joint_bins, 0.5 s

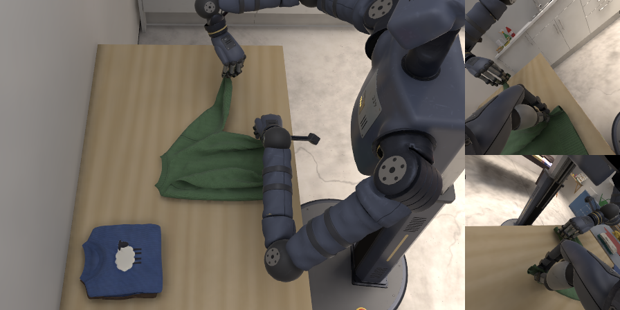R joints 48 52 -52 81 99 -105 -113, 449 -327 89, 0 0 -100, -74 68 0, 0, tips 15 37 125, 19 53 126, 6 51 127, -13 47 122, -28 49 109. L joints 41 20 -81 113 41 -54 3, 314 -116 40, 2 -12 -99, -11 99 -12, 0, tips 16 -44 125, 22 -57 127, 2 -47 126, -13 -47 121, -28 -49 109. Torso joints 730. Base. Camera 407 780 1327, 1 -54 -84, -100 -9 4

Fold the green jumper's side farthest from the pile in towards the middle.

129 118 121 92 113 125 90 0 128 128 128 128 128 128 128 128 128 128 128 128 128 128 128 136 108 124 113 130 103 135 0 128 128 128 128 128 128 128 128 128 128 128 128 128 128 128 128 128 128 128
